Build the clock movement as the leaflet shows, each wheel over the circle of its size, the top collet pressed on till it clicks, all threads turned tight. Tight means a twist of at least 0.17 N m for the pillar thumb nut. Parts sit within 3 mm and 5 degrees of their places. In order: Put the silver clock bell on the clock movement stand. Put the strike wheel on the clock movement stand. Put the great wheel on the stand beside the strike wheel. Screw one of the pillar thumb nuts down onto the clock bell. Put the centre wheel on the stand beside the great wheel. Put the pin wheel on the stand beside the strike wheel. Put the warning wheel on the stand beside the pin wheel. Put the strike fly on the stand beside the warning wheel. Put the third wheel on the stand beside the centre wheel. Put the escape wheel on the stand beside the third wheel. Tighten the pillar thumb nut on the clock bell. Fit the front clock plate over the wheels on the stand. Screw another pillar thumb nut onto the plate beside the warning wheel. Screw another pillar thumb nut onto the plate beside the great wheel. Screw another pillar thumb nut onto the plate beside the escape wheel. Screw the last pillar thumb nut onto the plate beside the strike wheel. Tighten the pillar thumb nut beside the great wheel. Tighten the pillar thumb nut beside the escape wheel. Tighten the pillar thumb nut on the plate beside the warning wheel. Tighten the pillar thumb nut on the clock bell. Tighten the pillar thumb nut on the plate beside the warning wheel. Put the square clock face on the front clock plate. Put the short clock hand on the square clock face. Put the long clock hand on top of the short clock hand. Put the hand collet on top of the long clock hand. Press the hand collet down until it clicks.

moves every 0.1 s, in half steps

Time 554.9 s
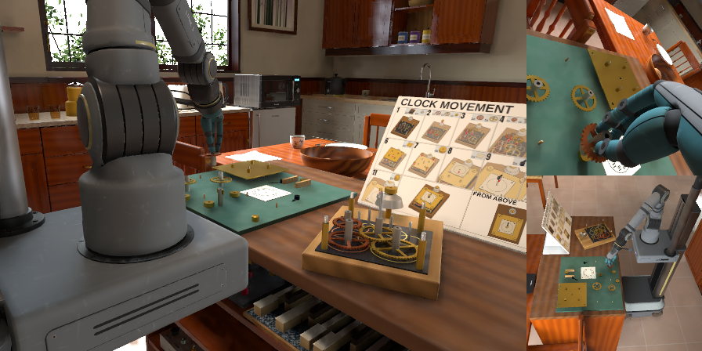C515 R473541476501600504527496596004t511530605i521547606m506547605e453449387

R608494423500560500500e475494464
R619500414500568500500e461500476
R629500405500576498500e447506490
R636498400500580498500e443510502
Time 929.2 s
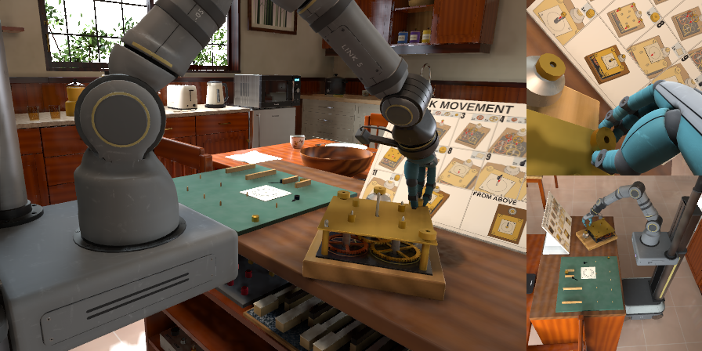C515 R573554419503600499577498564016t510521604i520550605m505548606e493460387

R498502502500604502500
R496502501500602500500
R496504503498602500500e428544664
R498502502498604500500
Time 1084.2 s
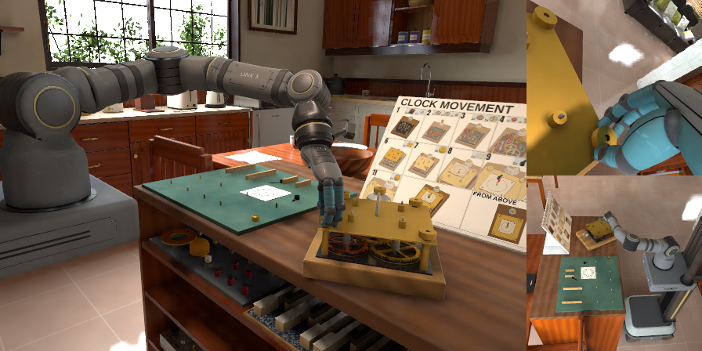C515 R526554394500600500509500400015t510526604i522552605m506554605e452498457

R500496498500526500500t508532485m498484493
R500496498500526500500
R498496498500528500500
R499496496500526500500
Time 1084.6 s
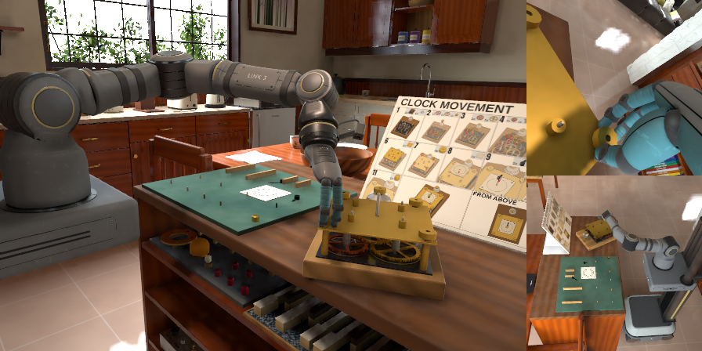C515 R527554394500600500495500400014t510526604i522552605m503553605e454500455

R499496496500524500500t510532485i495485494m501486494
R498496498500518500500
Re509512495
Rt510532484i497483493
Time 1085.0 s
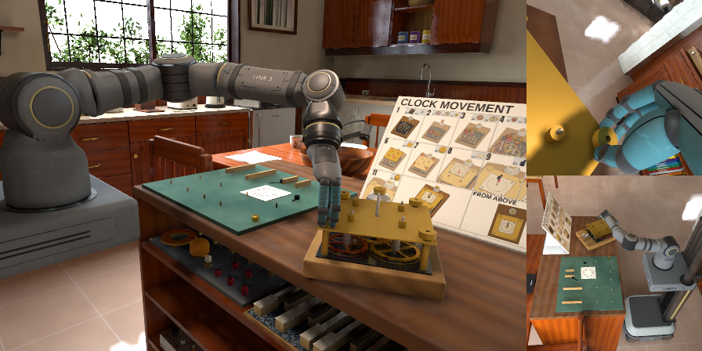C515 R527554394501600500487500401015t510526604i520553605m503553605e456502454

R496498497
hold
R498498498500502500500
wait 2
R498496498500506500500
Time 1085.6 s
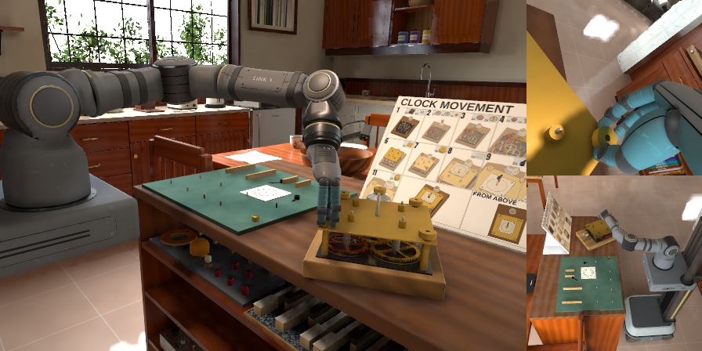C515 R526554394500600500486500401014t511526604i522552605m504553605e456503454

R498496498500512500500
R498496498500518500500
R498496498500522500500
R498496498500522500500
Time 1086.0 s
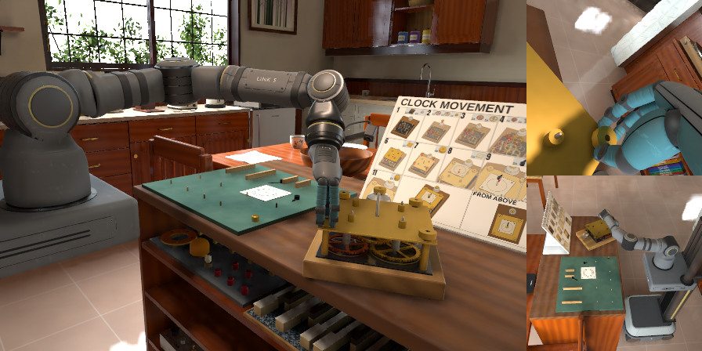C515 R526554394500600500478500403014t511526604i522552605m504553605e457503452

R498498498500520500500
Rt511532484i495483492
hold
hold
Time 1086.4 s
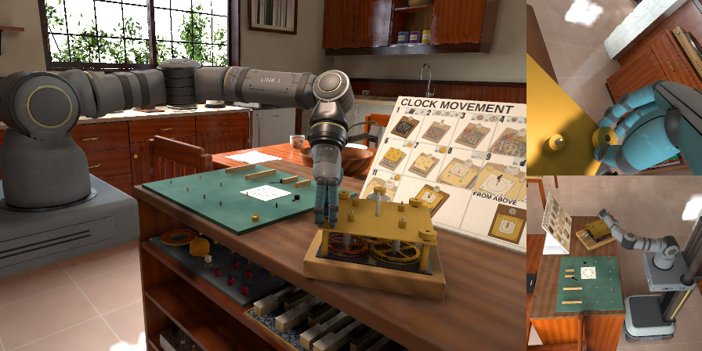C515 R527554394500600500471500404014t510526604i522551605m504553605e459504451

hold
R498496498502508500500
R498496498502512500500
R498496498500518500500
R496496497500522500500
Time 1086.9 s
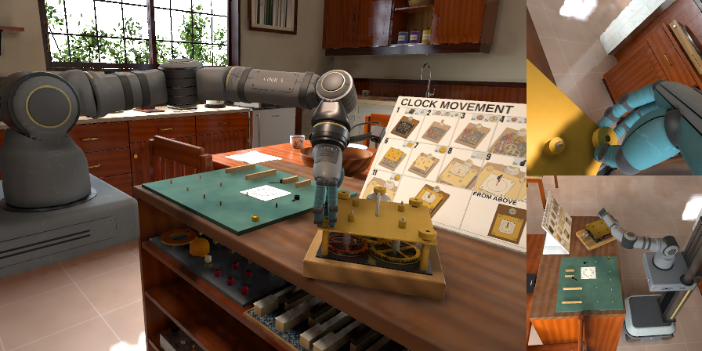C515 R527554394500600500466500406014t510526604i522551605m504553605e460504450

R496496497500524500500t513532483i495482492m501486493
R498496498500522500500
hold
hold
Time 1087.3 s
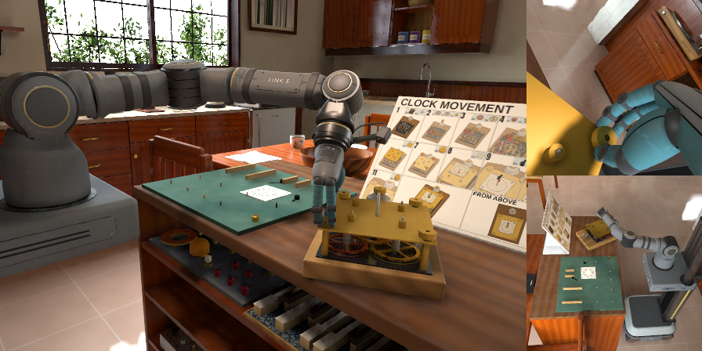C515 R526554394500600500457500410014t511526604i524550605m506554605e462505447

hold
Rt514532483i493482491m498484492
hold
hold
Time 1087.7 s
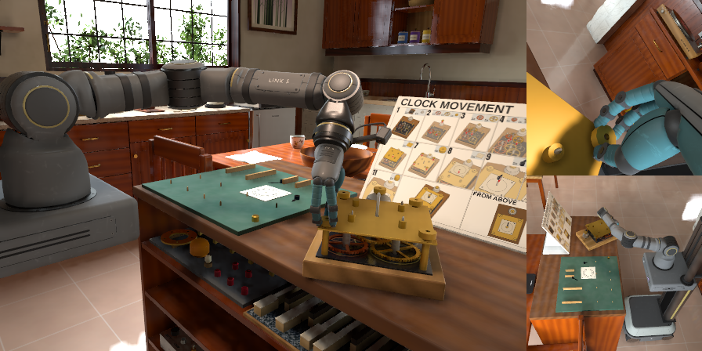C515 R526554394500600500456500410012t512526604i526549604m505553605e462505447

R500498498500500500500i490482491m499485493
hold
hold
Rt514533483i494481491m500486494
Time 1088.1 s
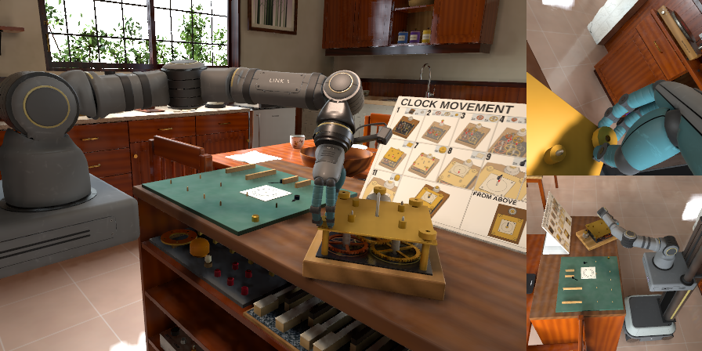C515 R527554394500600500457500410014t511525604i521551605m504552605e462505447

hold
hold
Rt506518494i500488496m501493497
Rt496501500i505497500m500502501
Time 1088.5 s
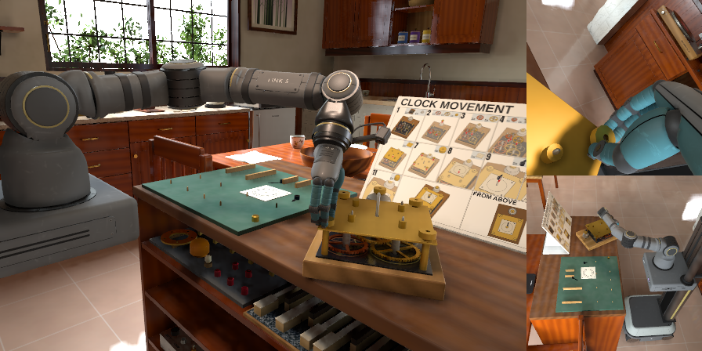C515 R526554394500600500457500410016t516524605i517554605m504551605e462505447

Rt496500500i505499500m500503500
Rt497499499i502500499m500503500
R502500500t498499499i501501499m500503500
Rt499499499i500501499m500503500
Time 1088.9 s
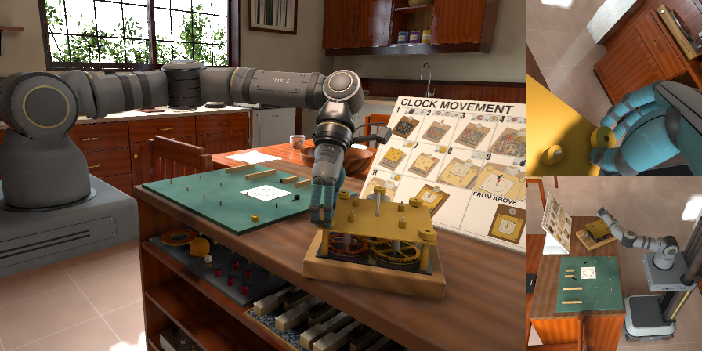C515 R526554394500600500456500410021t513522604i521556605m504554605e462505447

Rt499493499i500507500m500508500
Rt500494500i499508500m501507500
Rt500496500i500505500m501504500
Ri500501500
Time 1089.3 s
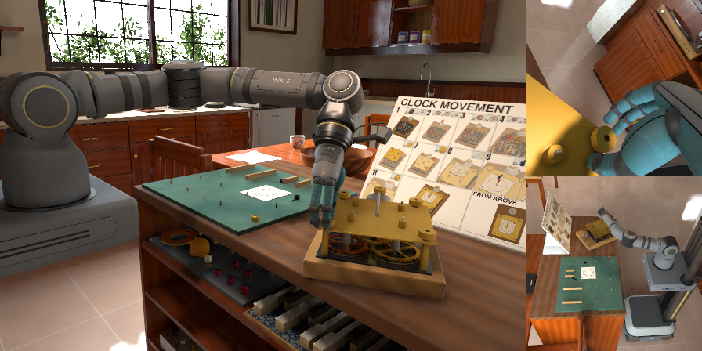C515 R526554394500600500456500410032t512517604i520562605m505561605e462505447

Rm501500500
Rt501501500
Ri500499500
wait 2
R500498498500486500500
R500498498500470500500
R500498498500450500500
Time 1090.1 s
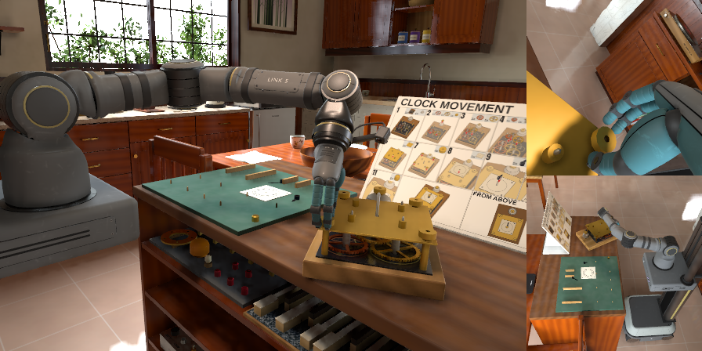C515 R526554394500600500461500408031t513517604i520561605m505561605e461504448

R500498500500436500500
R500498500500428500500
R500498500500426500500e454470540
R500500500500424500500
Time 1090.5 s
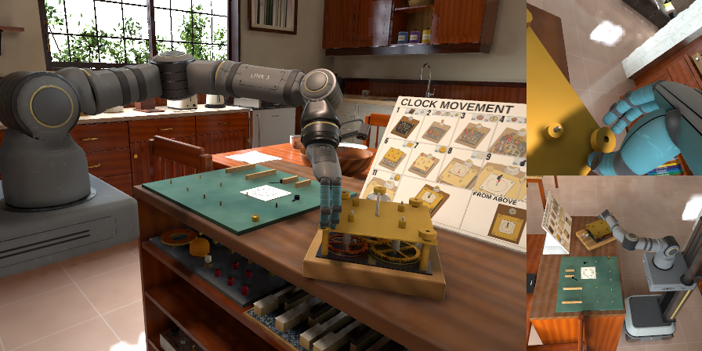C515 R526553394500600501497501400031t513517604i520561605m505561605e454500455

R500500500498424500500
R500500500498424498500
R498500500498424500500
R500498500500424500500
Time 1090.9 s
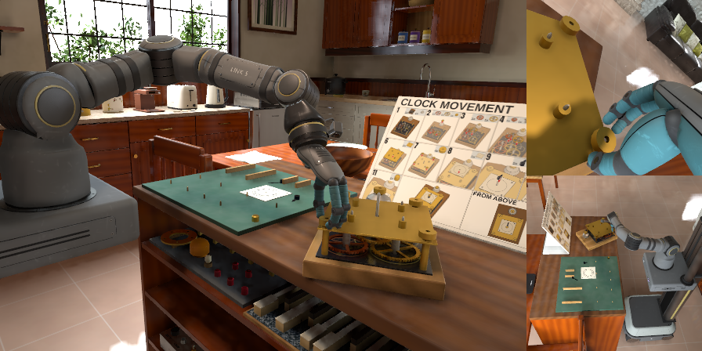C515 R526553394500600500538500407031t513517604i520561605m505561605e448492457

R500498500500426500500e481410465
R500500500500432500500
R500500498500444500500
R500500500500462500500
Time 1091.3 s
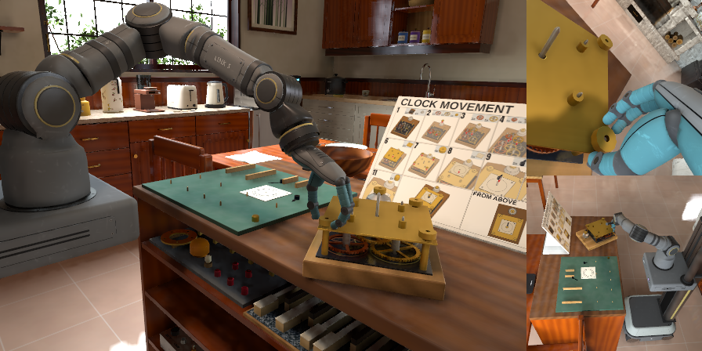C515 R526554394500600500569501428031t513517604i520561605m505561605e446478451

hold
R500498500
hold
hold
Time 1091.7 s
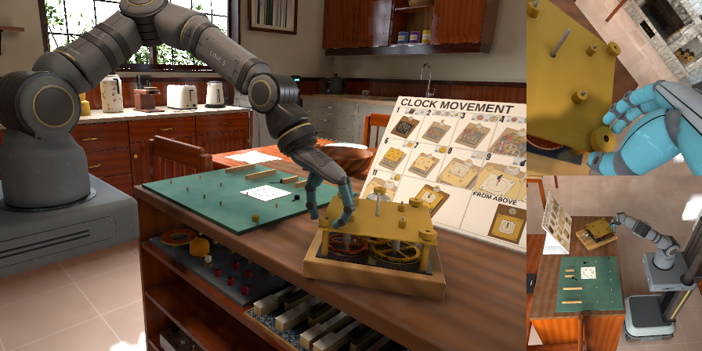C515 R526553394500600501575500434031t513517604i520561605m505561605e445473448

hold
R502500500t500504500i500496500m500495500
R502502500498500500500
hold
Rt500503500i500496500m500495500
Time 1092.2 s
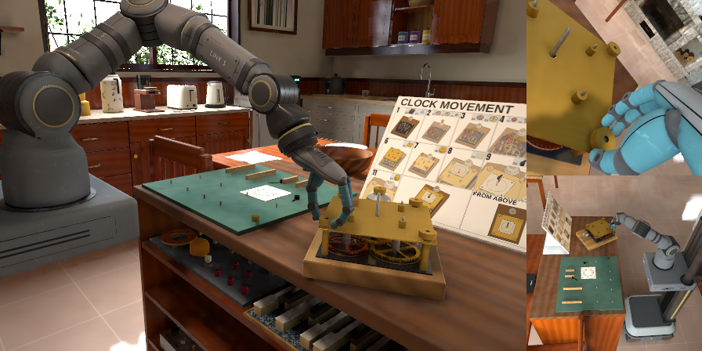C515 R526554394500600500575500434024t513521604i520558605m505557605e445474448

Rt500503500i500496500m500495500
Rt500498500i500496500
Ri500496500m500501500
Ri500496500m500501500
Rt500507499i499498500m500496499
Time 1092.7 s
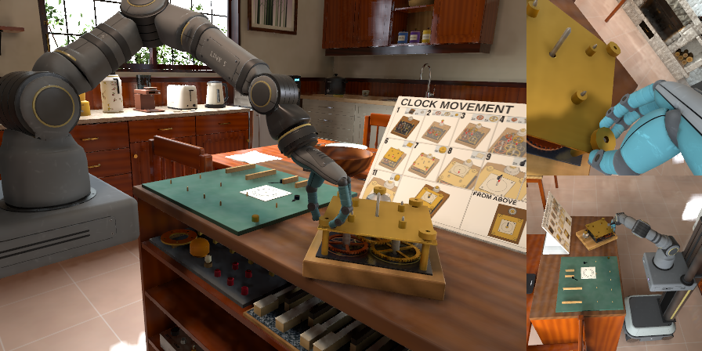C515 R527554394500600500575500434022t513519604i521553605m505554605e445474448

Rt502520495i498493497m499490496
Rt503529490i497488495m499485494
Rt502522493i498490496m499489495
Rt502522492i499489496m500488495
Rt504524491i499487496m500487495
Rt505528489i498486495m500486494
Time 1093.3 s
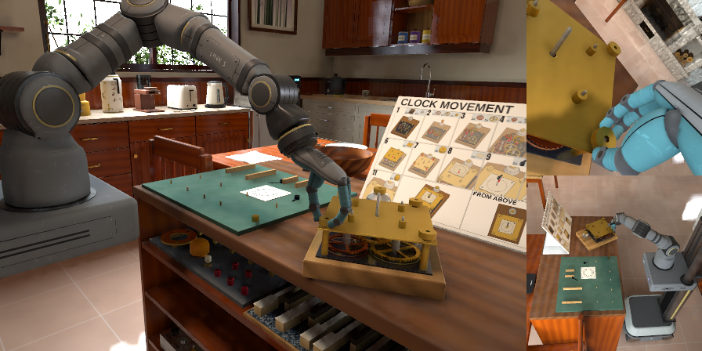C515 R526554394500600500575500434016t512524604i521552605m506552605e445474448

R502500502t504521493i498489497m499488495
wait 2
Rt504525490i497488495m499487494
Rt505528488i497486494m499486493
Rt505531486i497485493m499484492
R502500502500502500500
R502500502500508500500
R502500502500514500500i498485494
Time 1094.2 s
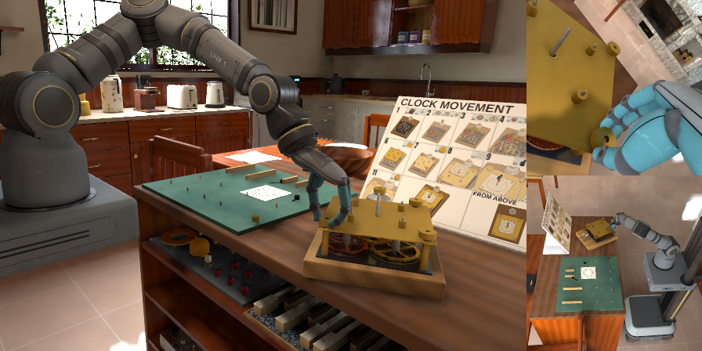C515 R526554394500600500575500434016t511524604i520552605m506552605e445475449

R502500502500520500500
R502500502500524500500
R502500502500526500500
R502500502500526500500
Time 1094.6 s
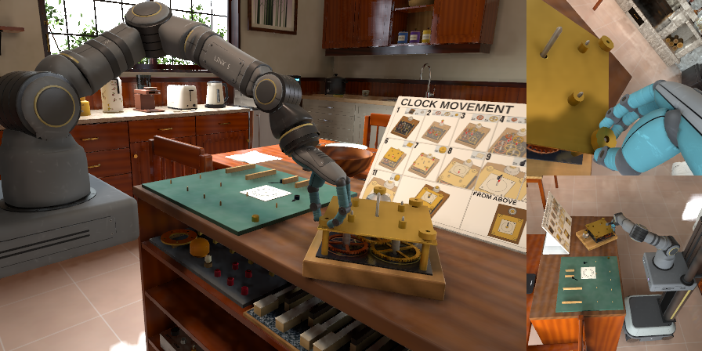C515 R526554394500600500567500426016t509524604i520552605m506552605e446480453

R502500502500526500500t509530486m498483491
R502500500500528500500
R500500500500528500500
R500500500500526500500t512530487
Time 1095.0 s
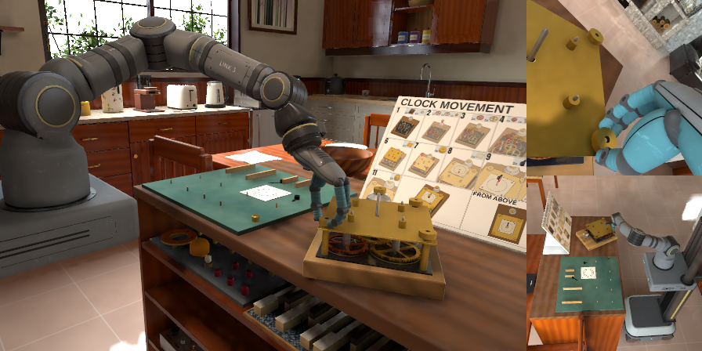C515 R527554394500600500555500417016t508524603i521551605m507553605e447486456

R500500500500524500500
R500500500500518500500t511530486i497487495m497481490
hold
hold
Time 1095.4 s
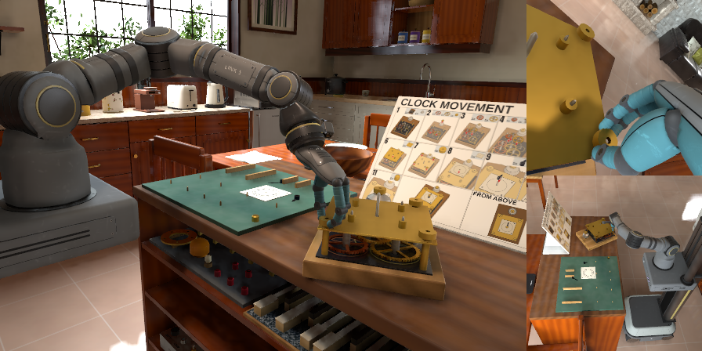C515 R527554394500600500547500412015t513524604i520550604m507553605e447490457

hold
hold
R498500500500506500500
R498500500500512500500
R498500500500516500500
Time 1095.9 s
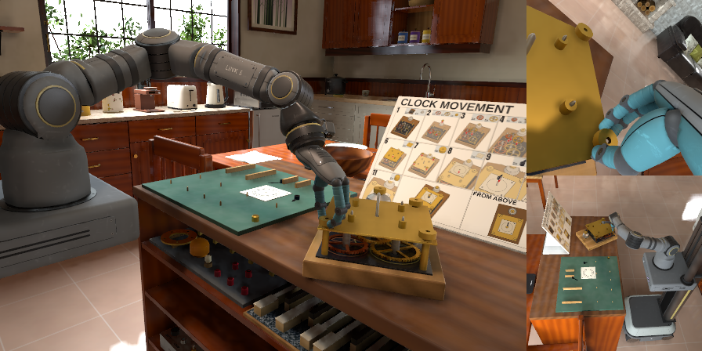C515 R527554394500600499544499410015t513525604i520550604m507554606e448490457

R498500498502516500500i498488495m497480489
hold
hold
R498498498500504500500i497489496m501481491
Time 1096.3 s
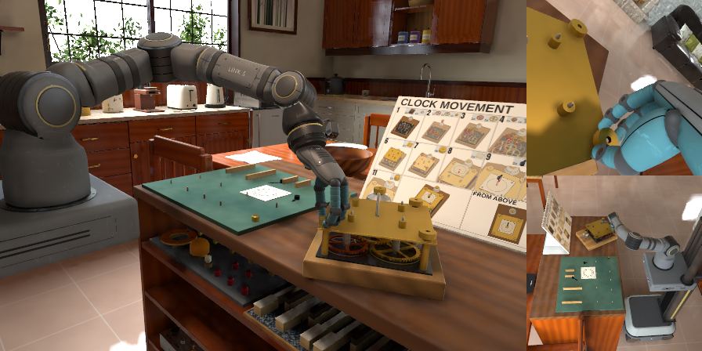C515 R527554394500600500539500408014t513525604i521550604m502552605e448492458

Rm502485492
hold
Ri496487495m504486494
Rt504515495i498493498m502492497
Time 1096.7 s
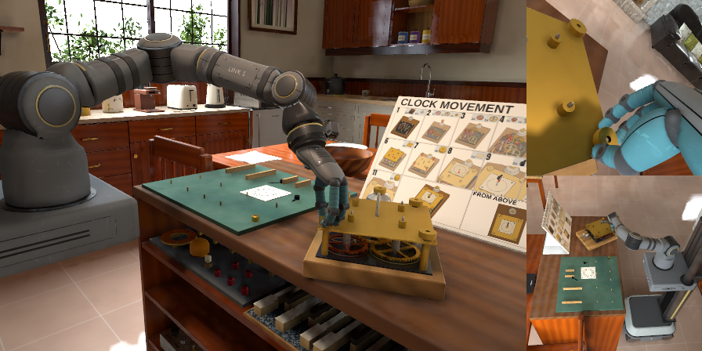C515 R527554394500600500538500408014t513525604i521551605m502551605e448492458

Rt499500500i500499500m499499500
Rt500499500i501500500m498500499
Rt500499500i500502500m499501499
Rt501499499m499502499
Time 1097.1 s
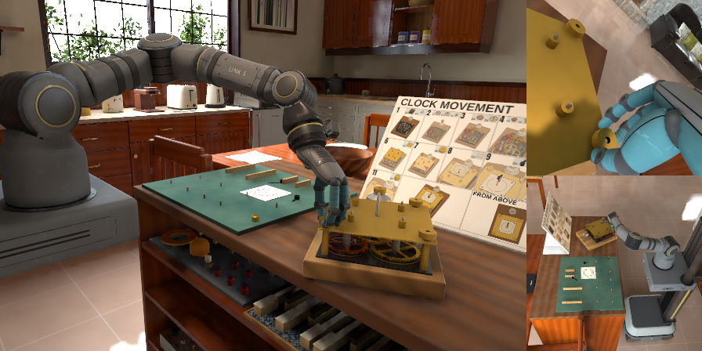C515 R527554394500600500538500407018t512522604i522553605m501553604e448492458

R500500500t501499500i500504500m499503500
Rt501493500i500510500m501509501
Rt501493501i499510500m503508501
Rt500495501i499506500
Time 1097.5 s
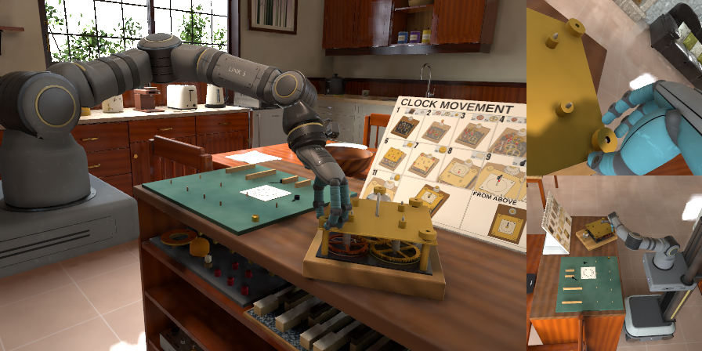C515 R527554394500600500538500407030t513517604i521561605m501559605e448492458

Ri499502500m504503500
hold
Rt500501500
R500490500
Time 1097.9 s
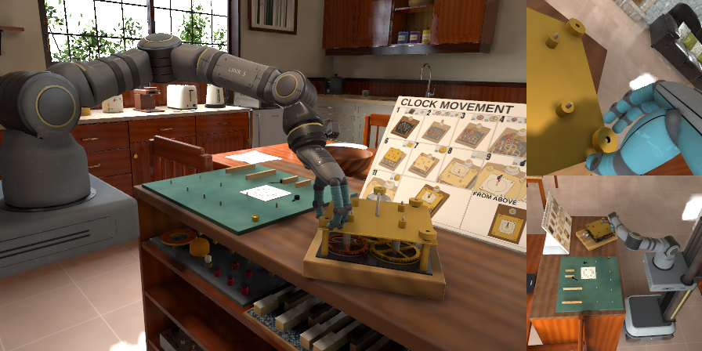C515 R527554394500600500538500407035t513516605i520563605m505562605e448492458

R500470500
R508454497500488500500
R525448491500468500500e501458478
R545452484500444500500e508440459
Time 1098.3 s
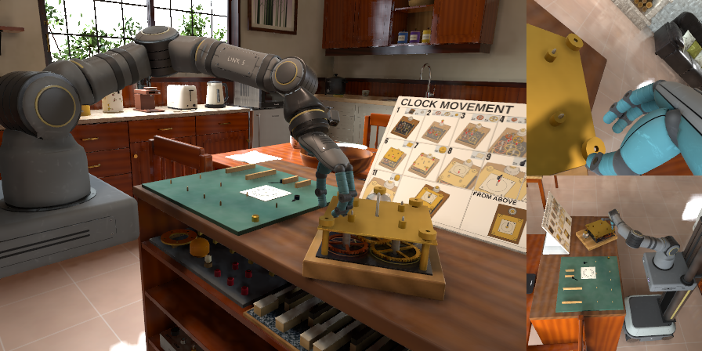C515 R529547393500600500546500411034t513516605i520563605m505562605e448489456

R559462480500426500500
R566470477500416500500
R568474477500412500500
R570476477500410500500
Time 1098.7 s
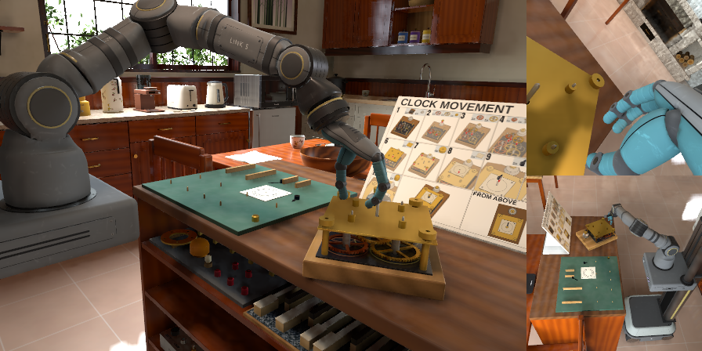C515 R537543390499600500576501435034t513516605i520563605m505562605e451477445

R570474477500410498500
R572474478500410498500e536466374
R572470478501410496500e541492380
R572472478501408496500
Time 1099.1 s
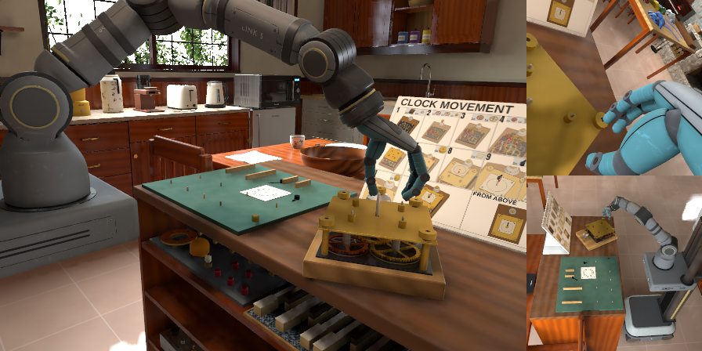C515 R548540387499600499598501478034t513516605i520563605m505562605e456470425

R572474478503408496500
R566492477502412498500
R559518480502422498500
R545544484502440500500
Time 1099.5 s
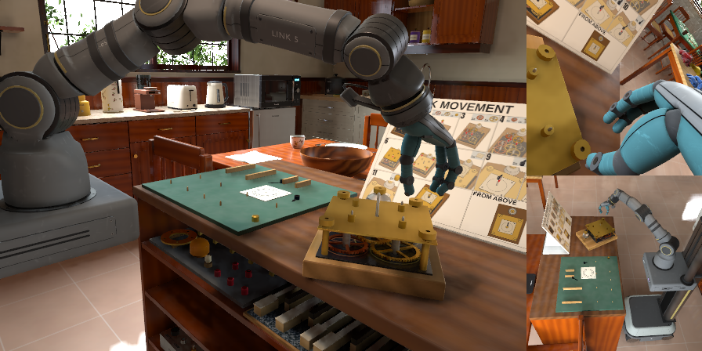C515 R560538383500600499595500530034t513516605i520563605m505562605e465478408

R525558491502464500500
R511552495
R502534500
hold
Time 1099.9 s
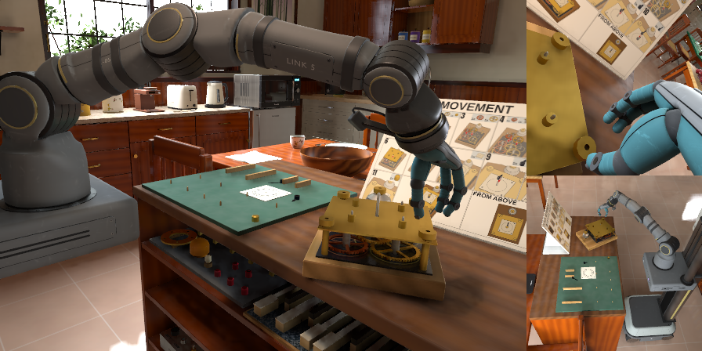C515 R562546382500600500591500540034t513516605i520563605m505562605e469488401

hold
hold
hold
R498512502t500501500
R496522501i500499500m500499500
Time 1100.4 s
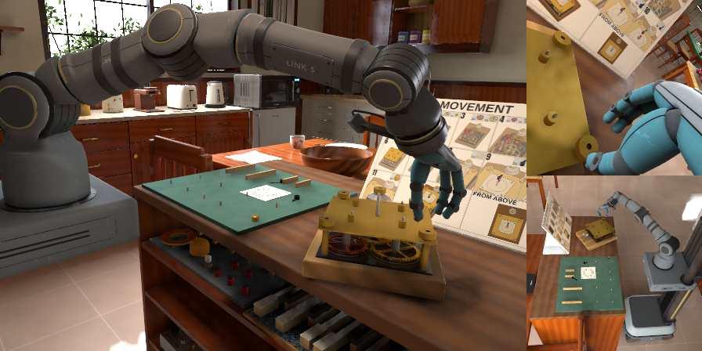C515 R562546382500600500592500540034t513516605i520563605m505562605e469488401

R496530501
R498530500
R500530500
R500526500
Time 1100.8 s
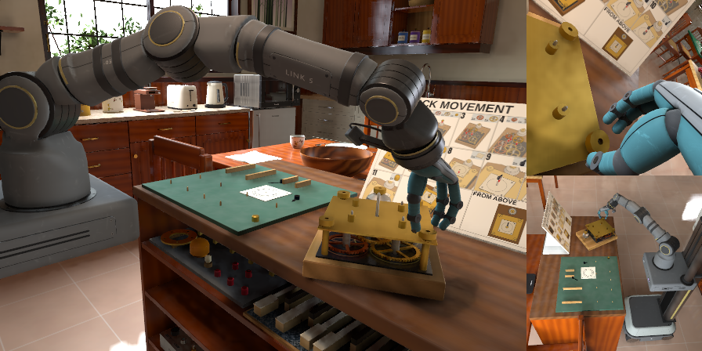C515 R562551382500600500592500540032t513517605i520562605m505561605e470489401

R500518502
hold
hold
hold
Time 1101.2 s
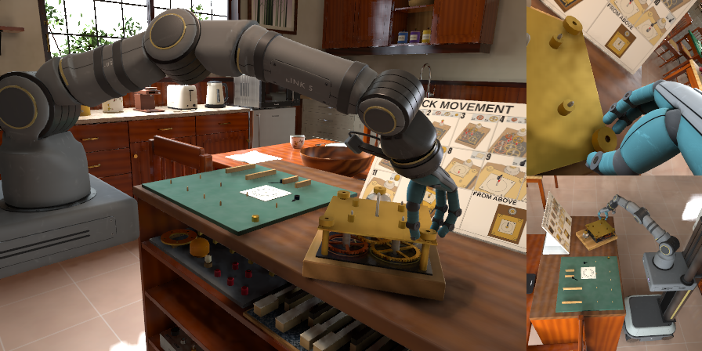C515 R562554382500600500592500540032t513517605i520562605m505561605e470490401

hold
R502498500t500505500i500495500m500495500
R502496498500498498500
Rt499505500i500495500
Rt499505500i500495500m500495500
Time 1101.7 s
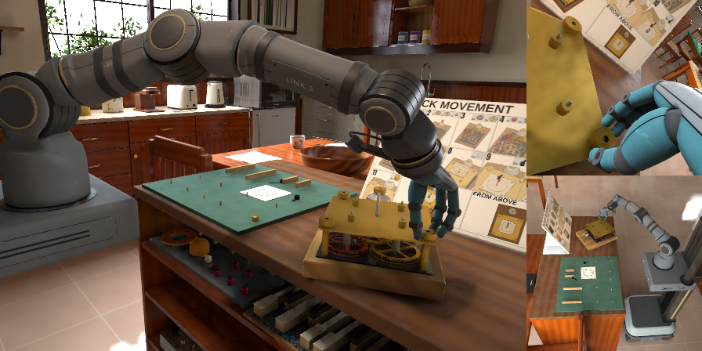C515 R562553382500600500591500541023t513521605i520557605m505557605e470490401

R500498500500500500500t500505500i500495500m500495500
Rt500500499i500495500
Rt500502499i500499500m500499500
Rt501515495i499495498m500495497
Rt502527490i498489496m500489495
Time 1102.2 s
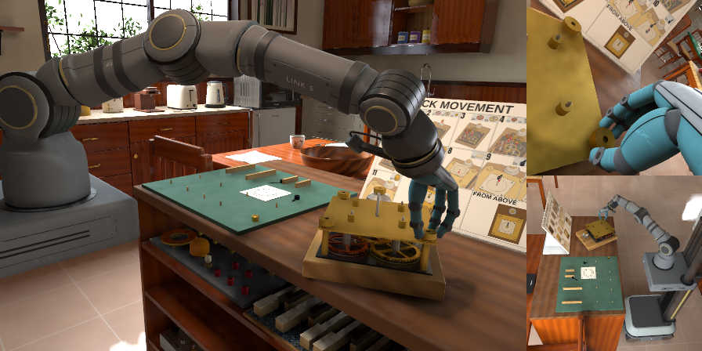C515 R562553382500600500591500541019t513523604i521554605m505554605e470490401

Rt504534485i497485494m499485493
Rt503532486i497485494m499485493
hold
R502498502500502500500
R502498502500508500500
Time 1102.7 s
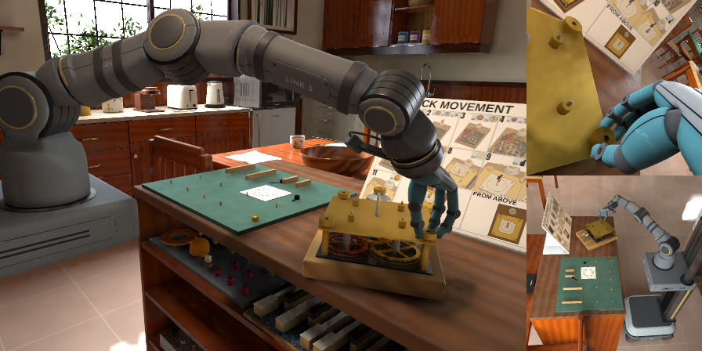C515 R562553382500600500591500541015t514525604i520553605m503553605e470490401

R502498500500514500500
R502498500500520500500
R502498500500524500500
R502498500500526500500
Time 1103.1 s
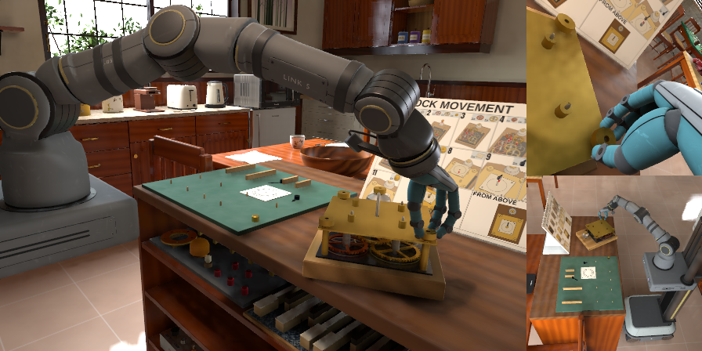C515 R562553382500600500595500533015t512525604i520553605m503553605e469488403

R502498500500528500500
R502498500498528500500
R502498500498528500500
R502498500498528500500e498492532
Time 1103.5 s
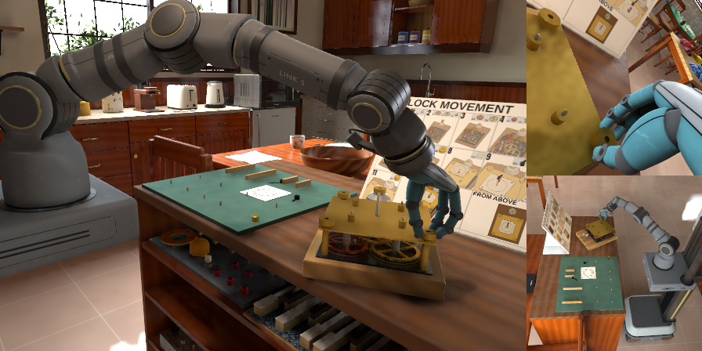C515 R562553382500600500598500518015t511525604i520552605m504553605e469486407

R502498498500526500500
R502498498500524500500
R502498498500518498500
hold
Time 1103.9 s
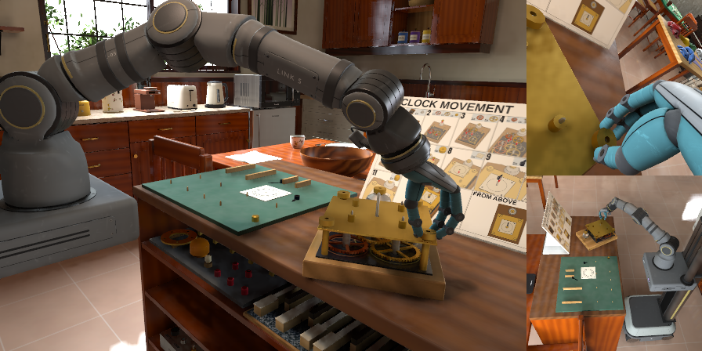C515 R562553382500600500600500506015t510525604i520552605m504553605e468485411

hold
hold
hold
R502498498500506500500t508531485
R502498498500512500500
